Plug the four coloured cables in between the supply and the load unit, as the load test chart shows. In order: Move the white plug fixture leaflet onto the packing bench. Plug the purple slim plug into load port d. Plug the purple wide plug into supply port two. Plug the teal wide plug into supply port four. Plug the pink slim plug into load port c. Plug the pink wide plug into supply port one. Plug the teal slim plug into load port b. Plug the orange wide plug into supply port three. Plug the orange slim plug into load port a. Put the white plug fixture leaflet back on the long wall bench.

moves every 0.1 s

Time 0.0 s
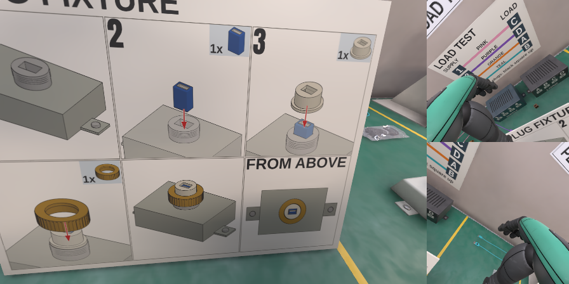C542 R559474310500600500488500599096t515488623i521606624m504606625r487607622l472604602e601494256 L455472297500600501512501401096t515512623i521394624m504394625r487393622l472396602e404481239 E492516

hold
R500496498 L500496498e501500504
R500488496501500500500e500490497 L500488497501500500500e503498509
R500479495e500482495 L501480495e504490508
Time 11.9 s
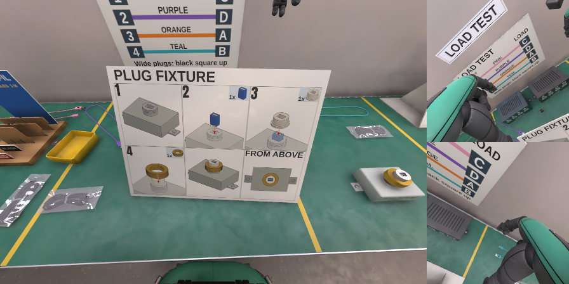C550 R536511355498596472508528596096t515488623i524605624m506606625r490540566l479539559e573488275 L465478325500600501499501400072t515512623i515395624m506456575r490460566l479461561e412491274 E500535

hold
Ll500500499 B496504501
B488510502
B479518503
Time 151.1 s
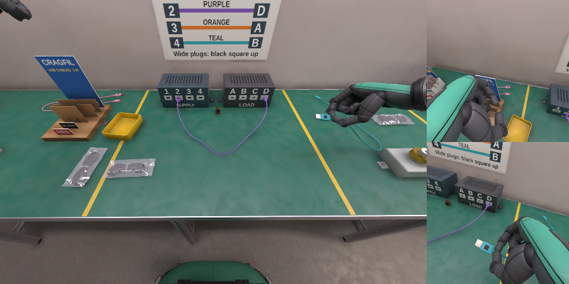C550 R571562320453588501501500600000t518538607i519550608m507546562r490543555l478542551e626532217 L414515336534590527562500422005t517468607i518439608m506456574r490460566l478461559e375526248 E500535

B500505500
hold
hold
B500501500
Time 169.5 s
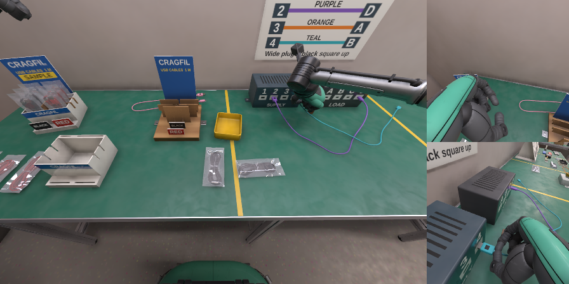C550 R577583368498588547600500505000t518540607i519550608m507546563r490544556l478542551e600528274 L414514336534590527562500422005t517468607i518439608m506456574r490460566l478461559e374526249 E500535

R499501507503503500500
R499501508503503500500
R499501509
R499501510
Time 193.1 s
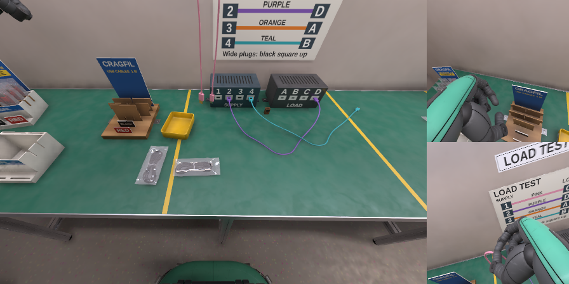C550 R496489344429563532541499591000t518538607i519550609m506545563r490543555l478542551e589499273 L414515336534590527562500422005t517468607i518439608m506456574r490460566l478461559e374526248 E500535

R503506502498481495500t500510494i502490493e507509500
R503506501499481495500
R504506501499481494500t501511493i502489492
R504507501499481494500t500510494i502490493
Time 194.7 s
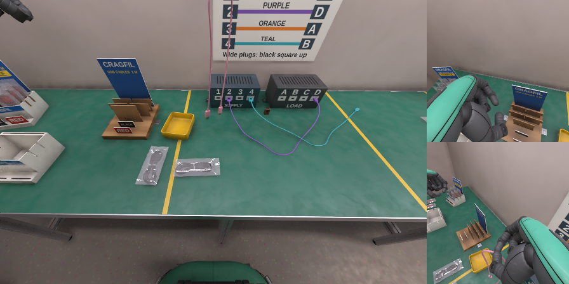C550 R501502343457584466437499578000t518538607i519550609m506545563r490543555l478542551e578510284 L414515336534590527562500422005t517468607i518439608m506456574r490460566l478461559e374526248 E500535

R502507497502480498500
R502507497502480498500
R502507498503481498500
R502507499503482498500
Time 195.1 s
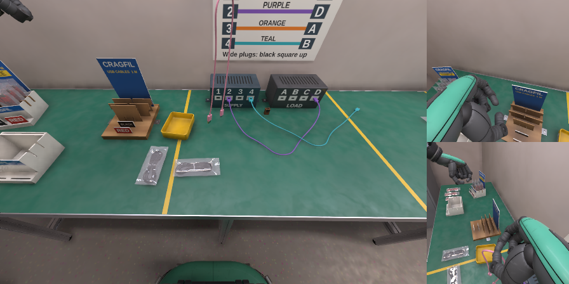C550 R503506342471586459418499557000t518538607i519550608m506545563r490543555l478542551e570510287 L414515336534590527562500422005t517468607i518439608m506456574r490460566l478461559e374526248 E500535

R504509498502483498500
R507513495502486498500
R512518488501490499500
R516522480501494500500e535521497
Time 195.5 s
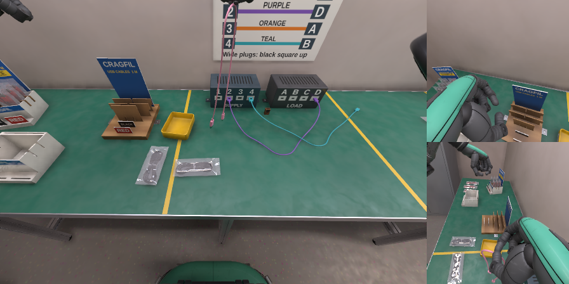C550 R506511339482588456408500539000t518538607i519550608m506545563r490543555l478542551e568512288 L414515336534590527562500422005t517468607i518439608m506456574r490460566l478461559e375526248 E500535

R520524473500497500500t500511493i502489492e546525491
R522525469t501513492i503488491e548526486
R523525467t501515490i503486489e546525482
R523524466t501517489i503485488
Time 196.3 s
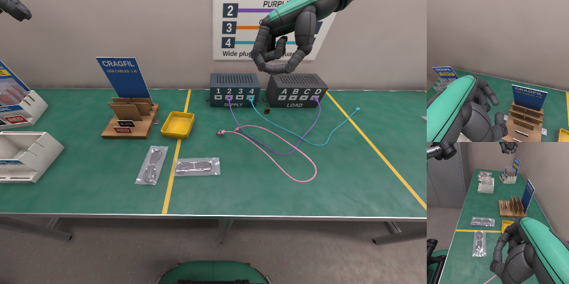C550 R524533314483589457407500536000t518540606i520548607m506545563r490543555l478542551e603531271 L414515336534590527562500422005t517468607i518439608m506456574r490460566l478461559e374526248 E500535

R519533472
R518534473t500508496i501495496m500499502r500499502l501499501e527509465
R518534473t500508495m500499503r500499503l501498502
R517534473i501495495m500500501r500499502l501499501
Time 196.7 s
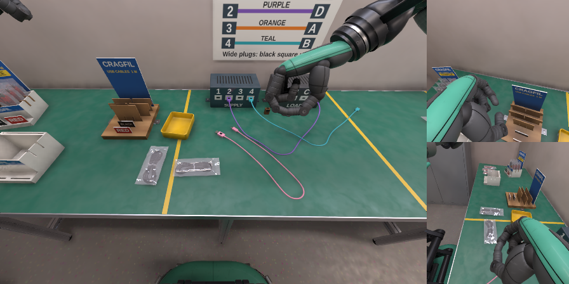C550 R532548302483588457407500537000t518540606i520549608m506544564r490542557l478541552e614536257 L414515336534590527562500422005t517468607i518439608m506456574r490460566l478461559e374526248 E500535

R516537475t501511493i501492494m500501497r499501498l500501498
R515538478t501507495i501495496m500500497l500501498
R513539481t500502498i500499499m500501497l500501498
R512541483t500500499i499501500m500501500
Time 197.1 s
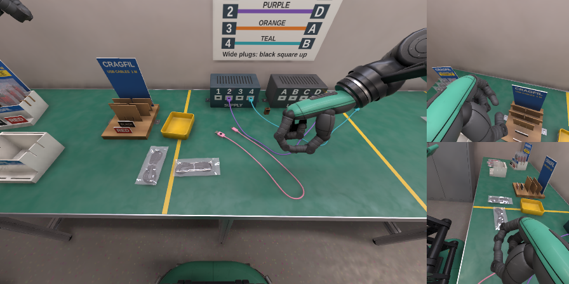C550 R538564293483588456407500537000t517541606i523550607m506545562r490543555l478542550e621537243 L414515336534590527562500422005t517468607i518439608m506456574r490460566l478461559e374526248 E500535

R511543485m500500503r500499502l501499502
R510543486t500500499m500499505r500499503l501499503
R509540486r500499504l501499503
R509535486m500499503r500499503l500499502
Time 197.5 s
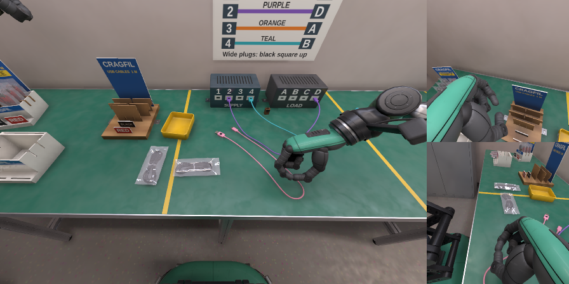C550 R542582287483588456407500537000t517539605i520552607m506545566r490542558l478541553e623537234 L414515336534590527562500422005t517468607i518439608m506456574r490460566l478461559e374526248 E500535

R509530486t501504498i501496498m500499502r500499502l500499502
R508524488t502511494i502490493
R507518490t502513492i502488491m500501498r500501498l501501499
R506513491t501508496i501493495m500500497r500501497l501501498
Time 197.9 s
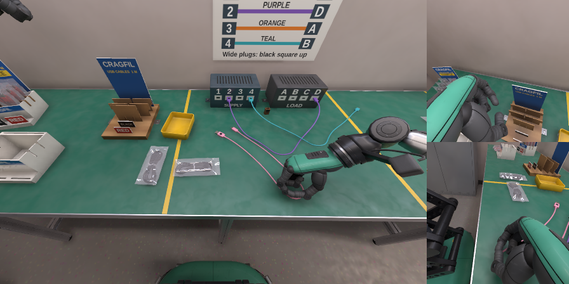C550 R545593282483588456407500537000t517541604i519550607m506544567r490541560l478540554e624535230 L414515336534590527562500422005t517468607i518439608m506456574r490460566l478461559e374526248 E500535

R504509493t501502499i501498499m500500497
R503505496t501499500i501501500m500500497r500501497l500501498
Rm500501499r500500499l500500499
Rm500500502r500500501l500500501
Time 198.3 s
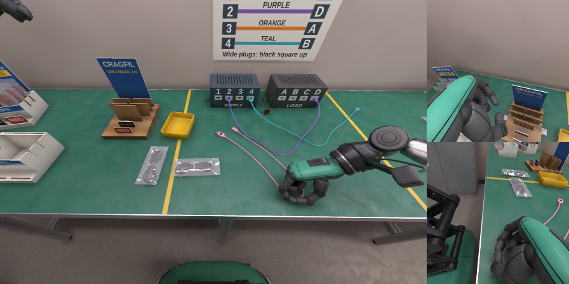C550 R547595280483588456407500536000t517540605i520551607m506544563r490543557l478542552e625534228 L414515336534590527562500422005t517468607i518439608m506456574r490460566l478461559e374526248 E500535

Rm500500503r500499503l501499502
Rt501507496i501494496m500499504r500499503l501499503
Rt501510494i501491494m500500502
R500500499t501504497i500496496m500500503r500500502
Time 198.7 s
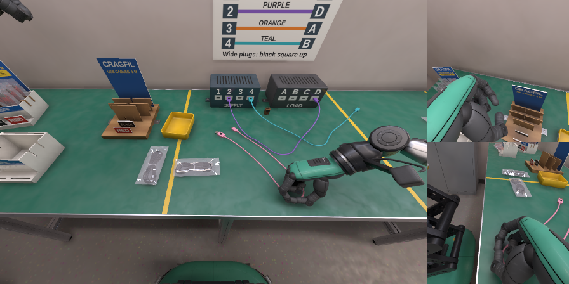C550 R547595280483588456407500537000t517541604i522550606m506544567r490541560l479540554e625534228 L414515336534590527562500422005t517468607i518439608m506456574r490460566l478461559e374526248 E500535

Rt500492501i498509501m500500505r500498503l500500502
Rt500484502i498518502m500500506r500498504
Rt500484504i498519503m500500505
Rt500489502i498512501r500500502l500500502
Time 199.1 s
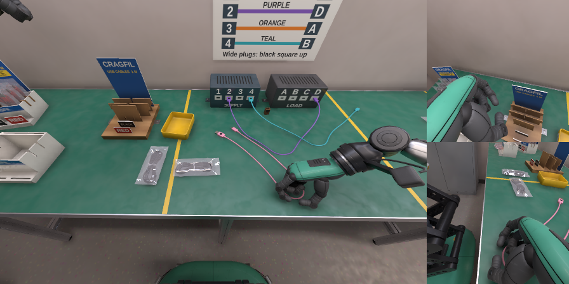C550 R547595280483588456407500537012t517528606i519566608m506544573r490539563l479540556e625534228 L414515336534590527562500422005t517468607i518439608m506456574r490460566l478461559e374526248 E500535

Rt500496500i498504500r500500502
Rt500499500i499500500
R500498500t500501500i499499500r500501502l500500501
R500494500
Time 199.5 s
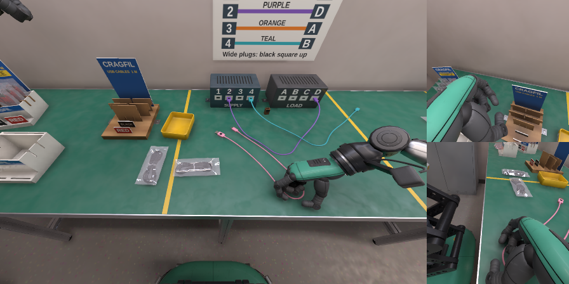C550 R547595280483588456407500537017t517524606i518569608m506544574r490540565l478540558e625534228 L414515336534590527562500422005t517468607i518439608m506456574r490460566l478461559e374526248 E500535

R500487500i500499500
R500474500t500501500l500499501
R500464500t500501500i500499500
R500464500t500501500
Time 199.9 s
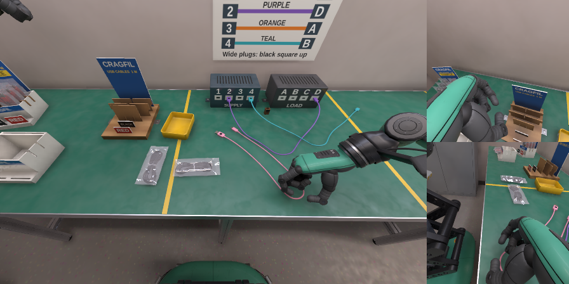C550 R547588280483588457407500537016t517525606i517568608m506544574r490540566l478540559e625532226 L414515336534590527562500422005t517468607i518439608m506456574r490460566l478461559e374526248 E500535

R500472500l501500501
R500484500
hold
hold
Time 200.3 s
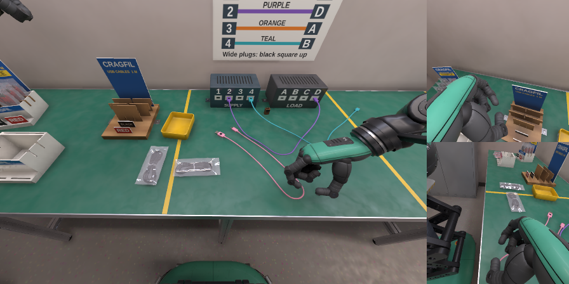C550 R547578280483588457407500537015t517526606i517568608m506544574r490540567l479539560e625531225 L414515336534590527562500422005t517468607i518439608m506456574r490460566l478461559e374526248 E500535

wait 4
R500501499
hold
hold
R500499500
hold
hold
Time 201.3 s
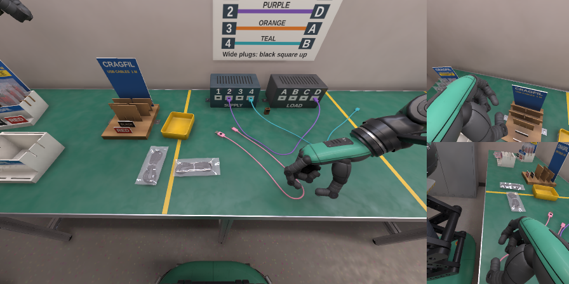C550 R547578280483588456407500537015t517526606i517568608m506544574r490540567l479539560e625531225 L414515336534590527562500422005t517468607i518439608m506456574r490460566l478461559e374526248 E500535

R499500501499501499500
R498500502497503497500
R497501504495505495500
R497501505495506494500
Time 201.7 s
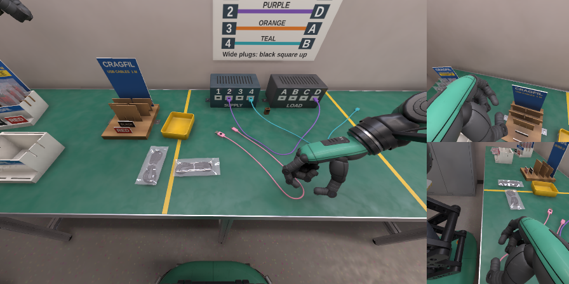C550 R546578281485587453409505540015t517526606i517568608m506544574r490540567l479539560e625532227 L414515336534590527562500422005t517468607i518439608m506456574r490460566l478461559e374526248 E500535

R496501506494508492500
R495501508493510490500e498505515
R493501511493512488500e496504520
R493500514493515487500
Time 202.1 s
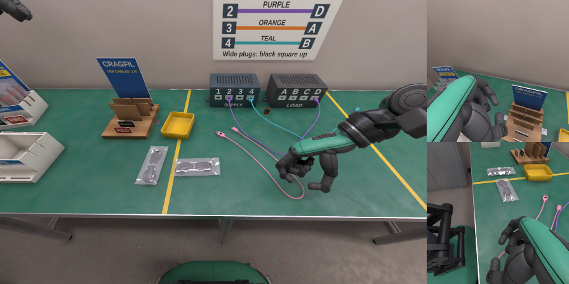C550 R544578284489584447417522551015t517526606i517568608m506544574r490540567l479539560e624534234 L414515336534590527562500422005t517468607i518439608m506456574r490460566l478461559e374526248 E500535

R491499516493517486500
R490498518495520485500
R489498521497522484500e492500525
R489496524499525485500e490496526
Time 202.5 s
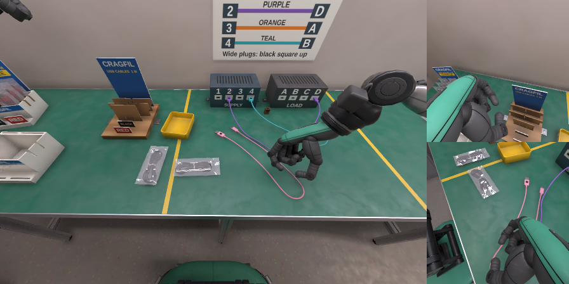C550 R540578291491581443441542569015t517526606i517568608m506544574r490540567l479539560e621536244 L414515336534590527562500422005t517468607i518439608m506456574r490460566l478461559e374526248 E500535

R488494527501527485500e489495527
R487492529503529486500e487495528
R486489531506531488500e485492528
R486487532509532490500e485490526
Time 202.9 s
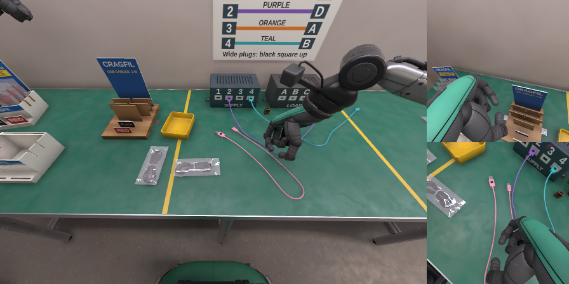C550 R535575304484586451483547587015t517526606i517568608m506544574r490540567l479539560e615533255 L414515336534590527562500422005t517468607i518439608m506456574r490460566l478461559e374526248 E500535

R486484533511531491500e485488525
R486481533513531494500e483486524
R486478532515530496500e484486521
R487476530517529499500e484485518
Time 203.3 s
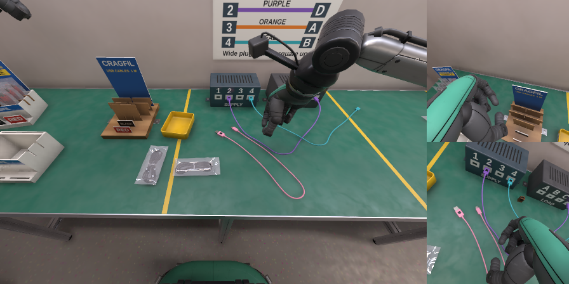C550 R529567319476594476527531591015t517526606i517568608m506544574r490540567l479539560e608527265 L414515336534590527562500422005t517468607i518439608m506456574r490460566l478461559e375526248 E500535

R488474528518527501500e484484516
R489474525517524502500e485484514
R489475522516521503500e486484512
R490476518516518504500e487487510
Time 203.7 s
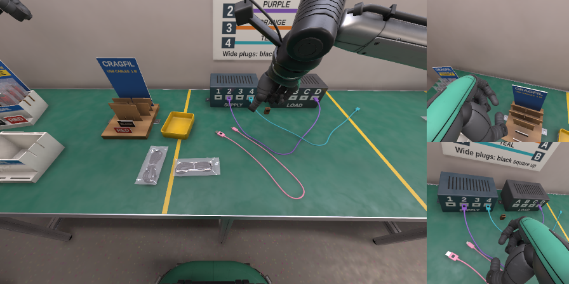C550 R524557331470595509558511581015t517526606i517568608m506544574r490540567l479539560e602521272 L414515336534590527562500422005t517468607i518439608m506456574r490460566l478461559e374526248 E500535

R492478514514515504500e489490508
R494481511512511504500e490491506
R495485508509508504500e492492504
R496490505506506503500
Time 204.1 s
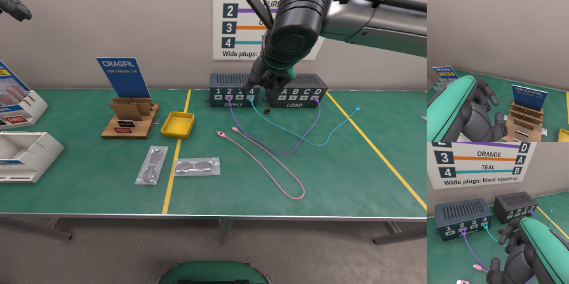C550 R521548337468590530571501571015t517526606i517568608m506544574r490540567l479539560e598517274 L414515336534590527562500422005t517468607i518439608m506456574r490460566l478461559e375526248 E500535

R498494502503503501500
R500498501
R500500500501500500500
hold
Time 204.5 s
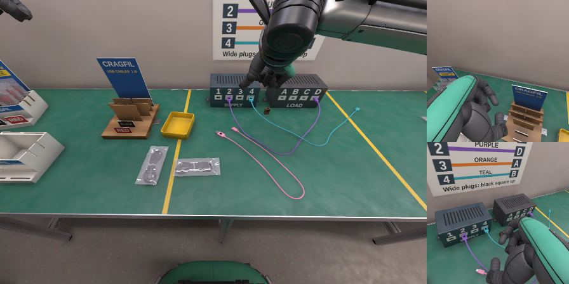C550 R521547338468588534573500569015t517526606i517568608m506544574r490540567l479539560e597517275 L414515336534590527562500422005t517468607i518439608m506456574r490460566l478461559e374526248 E500535

hold
R500505501t500504500i500495500
R500511502
R501520505t500504500i500495500
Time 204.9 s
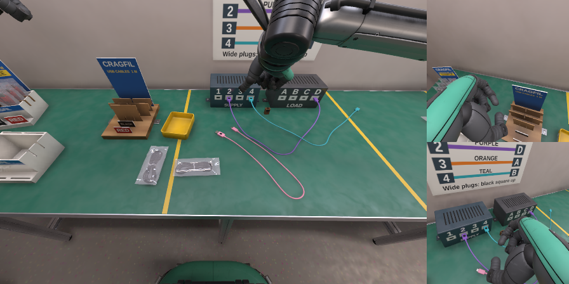C550 R520549338468588534573500568012t517528607i517566608m506544574r490540567l479539560e597518275 L414515336534590527562500422005t517468607i518439608m506456574r490460566l478461559e374526248 E500535

R501528507i500497500
R500537507t500502500e501513502
R500542504t500502500e500514502
R500544500t500500499i500497499r500500499e501516501
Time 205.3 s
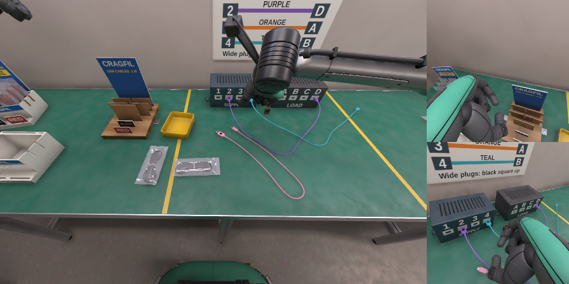C550 R521564341468588534573500568006t517532607i518562608m506544574r490540567l479539560e597523276 L414515336534590527562500422005t517468607i518439608m506456574r490460566l478461559e374526248 E500535

R500543495t501504498i501493497m500500498r500500497l500500498e500517501
R501538492t500500499i500498499m500499500r500500499l500499500
R501533491t500501501i500502501
R500524493m500500501r500500501l500500501
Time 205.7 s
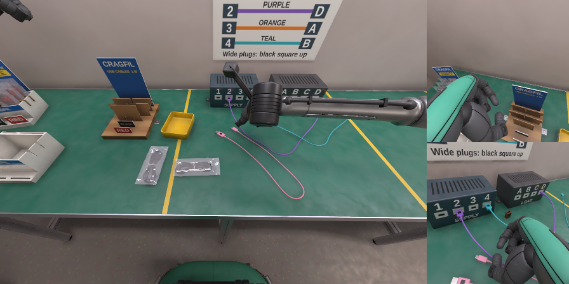C550 R521580338468588534573500568003t517533605i518559607m507543574r490540565l479539559e597530276 L414515336534590527562500422005t517468607i518439608m506456574r490460566l478461559e374526248 E500535

R500516495t500500501r500500501
R500507498
R500502499499500500500
hold
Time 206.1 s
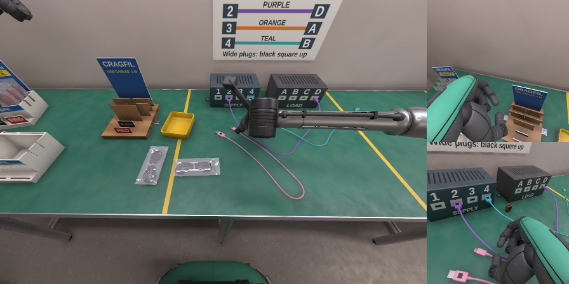C550 R521585337468588534573500568004t517533607i518561608m507544574r490540566l479539560e597532276 L414515336534590527562500422005t517468607i518439608m506456574r490460566l478461559e374526248 E500535

R500499500
R499500500
R495506501500499500500
R490512502501498500500
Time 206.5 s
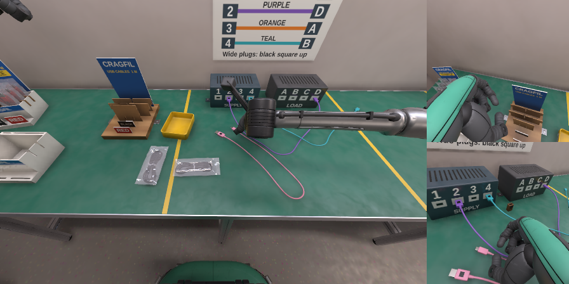C550 R519587338468588534572500569004t517533607i518561608m507544574r490540566l479539560e597533277 L414515336534590527562500422005t517468607i518439608m506456574r490460566l478461559e374526248 E500535

R489515501501498500500e492504506
R492514501500498500500
R495511501
R499510500
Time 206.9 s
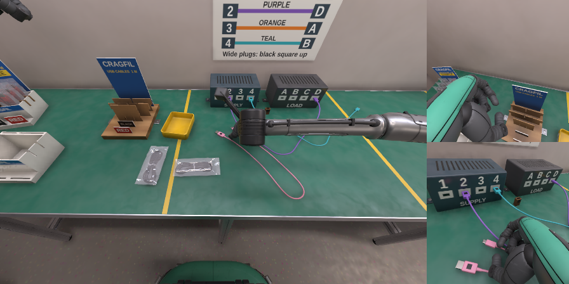C550 R516592338467588533571500571004t517533607i518561608m507544574r490540566l479539560e594535279 L414515336534590527562500422005t517468607i518439608m506456574r490460566l478461559e374526248 E500535

R502507501
R504504503
R505501505
R506500505
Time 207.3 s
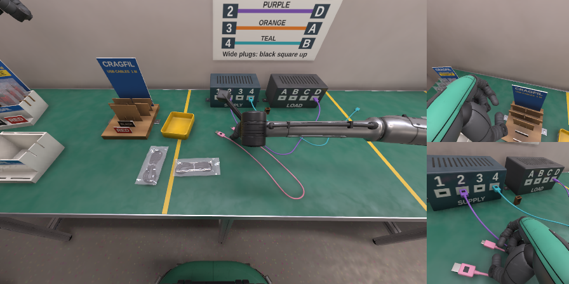C550 R518594340467588533571500571004t517533607i518561608m507544574r490540566l479539560e594536278 L414515336534590527562500422005t517468607i518439608m506456574r490460566l478461559e374526248 E500535

R506500505
R505502505
R503505503
R502508501
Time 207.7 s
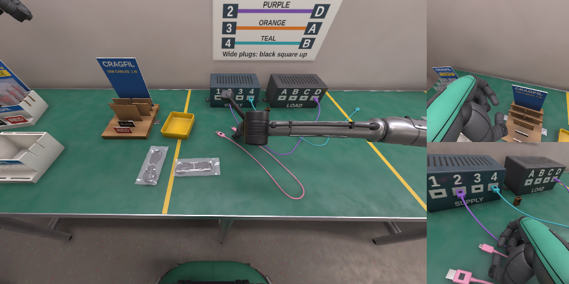C550 R519595341467588533571500571004t517533607i518561608m507544574r490540566l479539560e595536277 L414515336534590527562500422005t517468607i518439608m506456574r490460566l478461559e374526248 E500535

R501506500
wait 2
Ri499500500
Rt500503500i500497500
Rt499505500i500495500
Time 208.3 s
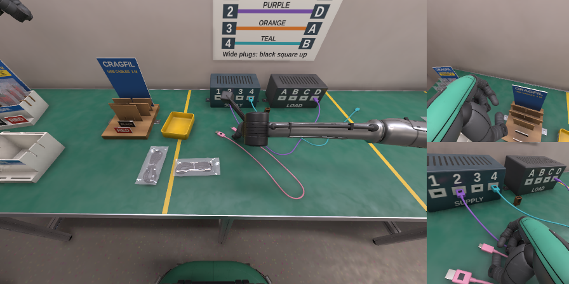C550 R520596342467588533571500571004t518533606i518561607m507544574r490540566l479539560e595537277 L414515336534590527562500422005t517468607i518439608m506456574r490460566l478461559e375526249 E500535

hold
Ri500495500
Ri501495500
hold
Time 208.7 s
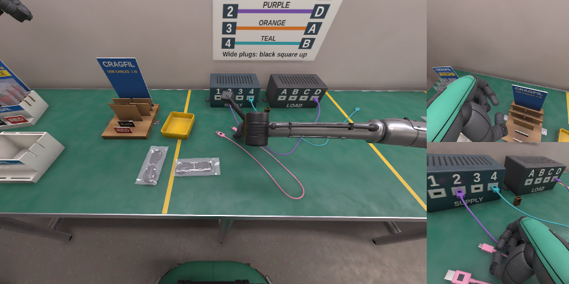C550 R520596342467588534571500571000t518538606i519556608m507544574r490540566l479539560e595537277 L414515336534590527562500422005t517468607i518439608m506456574r490460566l478461559e374526249 E500535

Rt500501500i501496500
Rt500502501i500496500
Rt500503501i500496500
Ri500496499
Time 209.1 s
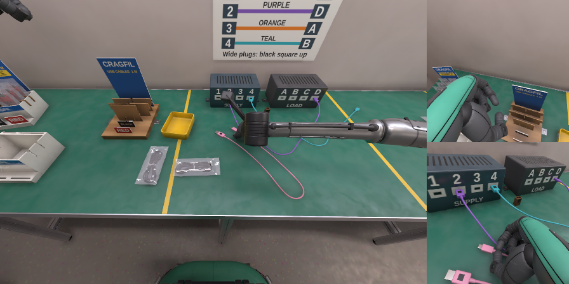C550 R520596342467588534571500571000t518539606i519553608m507544574r490540566l479539560e595537277 L414515336534590527562500422005t517468607i518439608m506456574r490460566l478461559e374526249 E500535

Rt500504500i500499500
Rt500504500
Rt501506496i502493496m500500499r500500499l500500499
Rt502513491i503486490m500500497r500500497l500500497
R500504500t503518487i504481486l501500497
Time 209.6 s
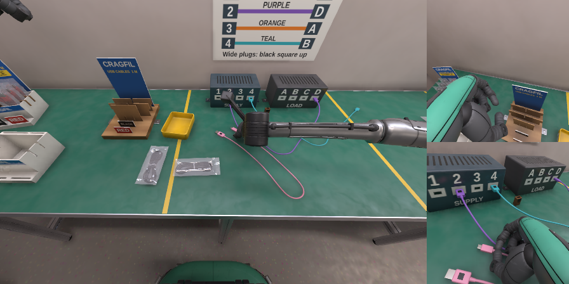C550 R520596341467588533571500571000t519540606i521552608m507544573r490540565l478539559e595537277 L414515336534590527562500422005t517468607i518439608m506456574r490460566l478461559e374526249 E500535

R500501500m500500497r500500497
R500497500m500500497r500500497l501501498
R500488500m500500497l501500498e501492500
R500480499t502517489i504484489m500500497r500500497l500500498e502488500
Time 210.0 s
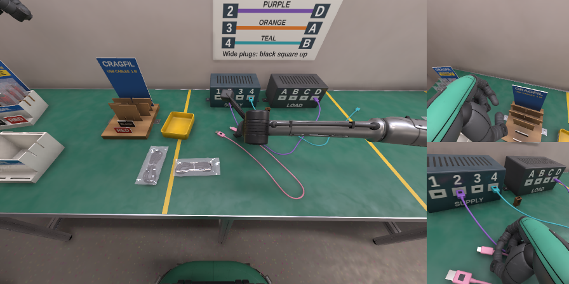C550 R520594341467588533571500571000t518540606i519551608m507544569r490540561l479540556e595535277 L414515336534590527562500422005t517468607i518439608m506456574r490460566l478461559e374526248 E500535

R500478500t501513492i502488492m500500497r500500497l500500498
R500482500t501509495i502491495m500500497l500500498
R500489500i502491494m500500497r500501497l500501498
Rm500500497l500501498
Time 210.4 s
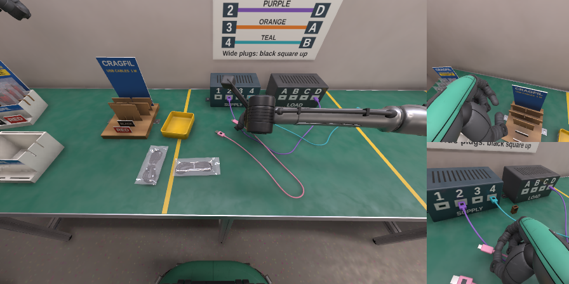C550 R520586341467588533571500571000t518540607i519551608m507544565r491540558l479540553e596532277 L414514336534590527562500422005t517468607i518439608m506456574r490460566l478461559e375526248 E500535

hold
Rm500501498r499501499l500501499
Rl500501499
Rr499501499
